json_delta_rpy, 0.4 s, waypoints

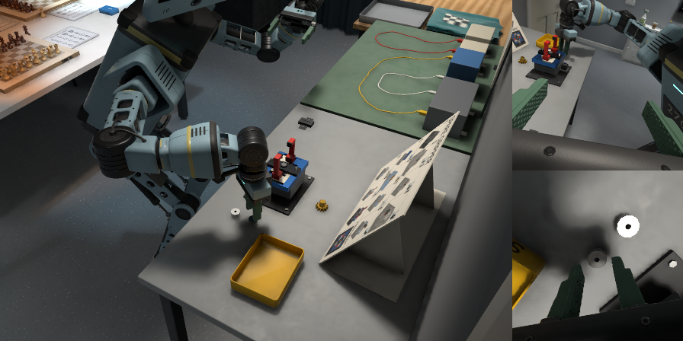R 463 -519 45, 1 0 -100, -57 82 -1, 33. L 462 67 261, -27 -94 -21, -96 27 4, 110. Base. Camera 610 -1293 870, -13 74 -66, 98 18 0

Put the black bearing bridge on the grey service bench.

{"right": {"position": {"x": 4.9, "y": 29.7, "z": 79.7}, "rotation": {"roll": -4.7, "pitch": -5.6, "yaw": 11.9}, "grip": 0.65}, "left": {"position": {"x": -0.2, "y": 0.2, "z": 0.0}}, "base": {"forward": -0.2, "left": 0.1, "turn_left": 0.0}}
